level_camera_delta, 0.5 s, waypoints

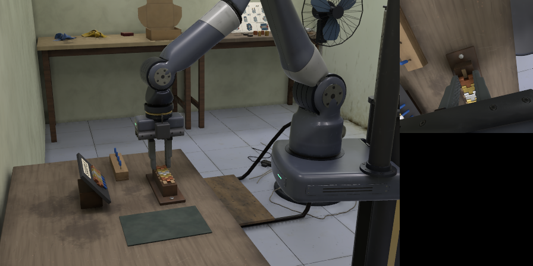R -97 438 1074, 0 100 1, 96 0 29, 26. Camera 490, 0 32 95, 100 0 0

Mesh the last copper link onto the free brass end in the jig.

R500502501499500500515
